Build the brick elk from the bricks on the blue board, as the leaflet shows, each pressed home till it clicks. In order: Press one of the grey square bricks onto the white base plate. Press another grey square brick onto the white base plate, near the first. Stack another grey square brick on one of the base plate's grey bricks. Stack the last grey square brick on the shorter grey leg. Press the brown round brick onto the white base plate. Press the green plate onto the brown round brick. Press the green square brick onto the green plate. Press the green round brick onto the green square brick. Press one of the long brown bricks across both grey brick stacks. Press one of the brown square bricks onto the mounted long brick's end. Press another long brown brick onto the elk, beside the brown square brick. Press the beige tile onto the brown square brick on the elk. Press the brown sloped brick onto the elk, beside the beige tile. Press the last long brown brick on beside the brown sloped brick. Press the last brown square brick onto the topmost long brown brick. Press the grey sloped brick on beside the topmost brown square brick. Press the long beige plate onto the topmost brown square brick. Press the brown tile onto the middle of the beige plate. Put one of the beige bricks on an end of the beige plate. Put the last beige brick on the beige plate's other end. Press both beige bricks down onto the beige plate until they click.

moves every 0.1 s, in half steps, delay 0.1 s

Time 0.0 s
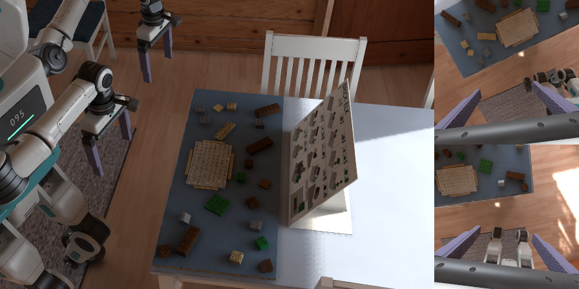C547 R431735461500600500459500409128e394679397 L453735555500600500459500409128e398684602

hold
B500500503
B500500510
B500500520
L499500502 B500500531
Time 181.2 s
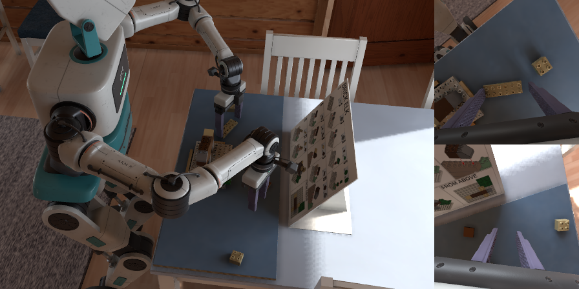C547 R530788461500600500444500417046e474713412 L512801556500600500557500582107e474716618

L495500493
L493500492e505490496
Re498494499 L495500493e505490496
hold
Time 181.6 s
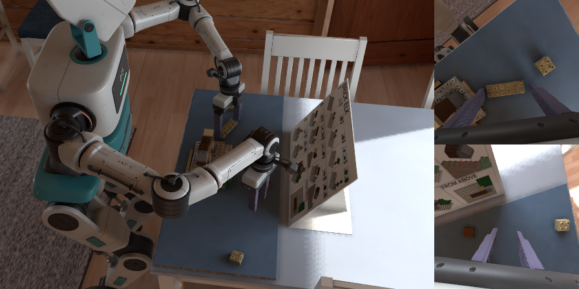C547 R530788461500600500444500417046e474713412 L511801555500600500557500582107e474714617

L500500500
hold
hold
L500502500
L500506500
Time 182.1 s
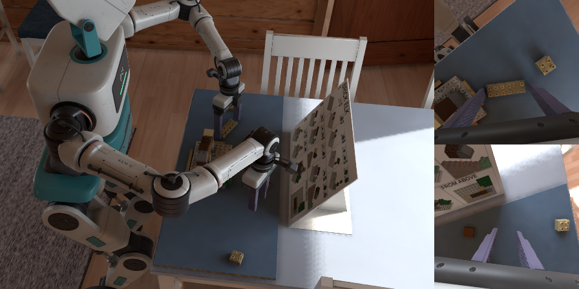C547 R530788461500600500444500417046e474713412 L511801555500600500557500582107e474714617

L499510502
hold
L502502501
L501500498500500500460
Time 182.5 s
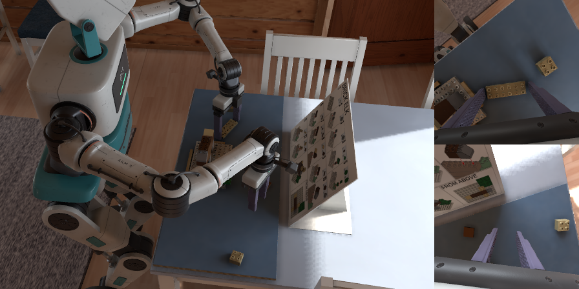C547 R530788461500600500444500417046e474713412 L510803555500600500557500582107e474715617

L501500498500500500460
L500500500500500500460
hold
hold
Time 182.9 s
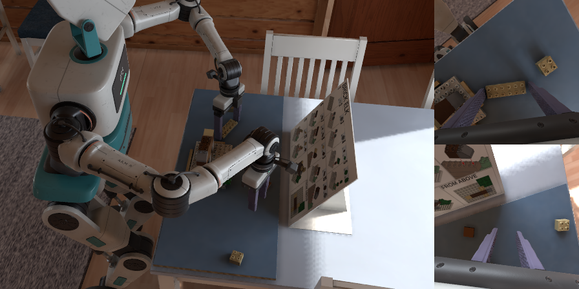C547 R530788461500600500444500417046e474713412 L511803555500600500557500582107e475715617

L500500500500500500490
L500500500500500500490
L500500500500500500490
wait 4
L500486500
L499466497500502500500
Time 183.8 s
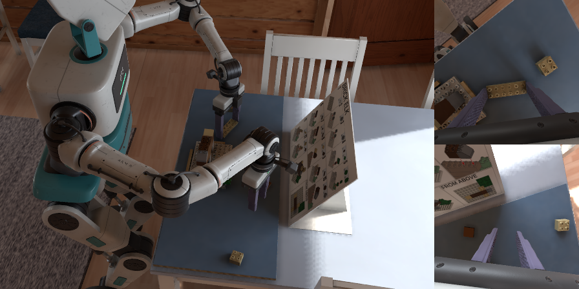C547 R530788461500600500444500417046e474713412 L511802555500600500557500582095e474715617

L495442488500508500500
L491426479500514500500
L488414468500520500500
L484414462500524500500
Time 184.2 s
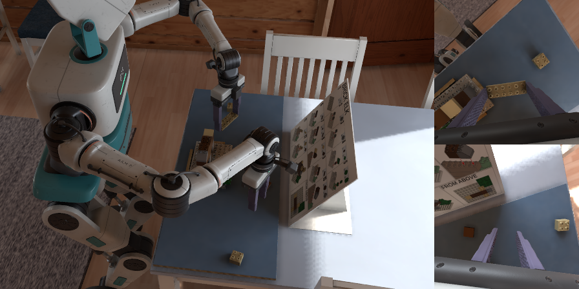C547 R530788461500600500444500417046e474713412 L509789552500600500563500578095e475710618

L481428456500528500500
L479448450499530502500
L477466446501534503500
L478476445500536500500
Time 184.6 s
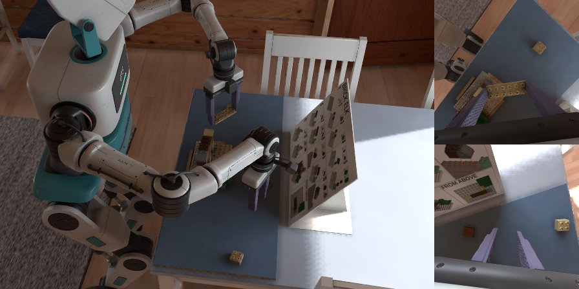C547 R530788461500600500444500417046e474713412 L505774540500600500581500559095e479703610

L477482442500536500500
L477484442500536500500
L478484445500536500500
L476484444497536501500
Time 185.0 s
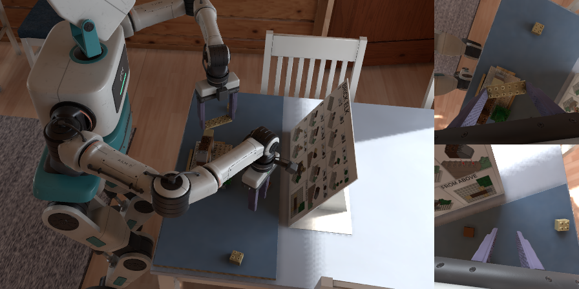C547 R530788461500600500444500417046e474713412 L500771529500600501592500538095e482702603

L477484442497536501500e514486453
L477486442500536500500
L476486444500536500500
L477486446498534499500
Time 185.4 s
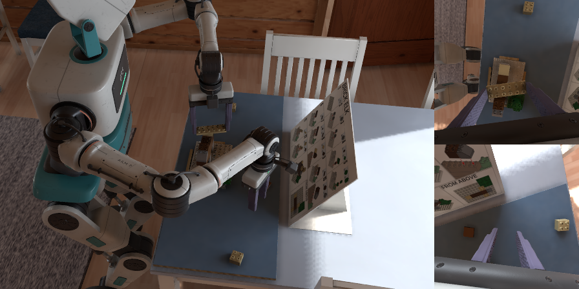C547 R530788461500600500444500417046e474713412 L494767515500600500600500508095e486699589

L481488451498530499500
L483494459500526500500
L488508471500518500500
L493520483500512500500
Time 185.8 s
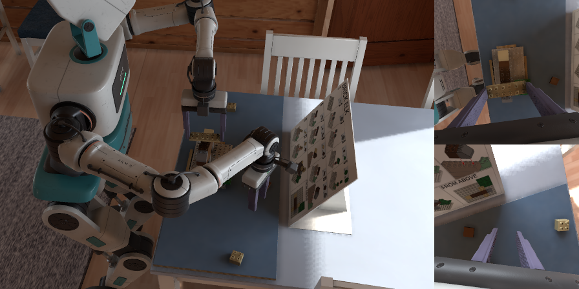C547 R530788461500600500444500417046e474713412 L491766506500600500599500488095e488698581

L496520491
L498516495
hold
hold
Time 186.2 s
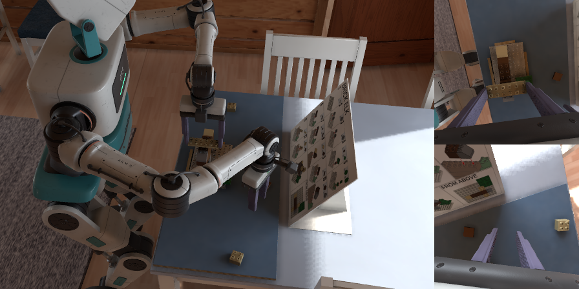C547 R530788461500600500444500417046e474713412 L490769505500600500599500486095e488700580

hold
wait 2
L500504500
L500508500
L500510500
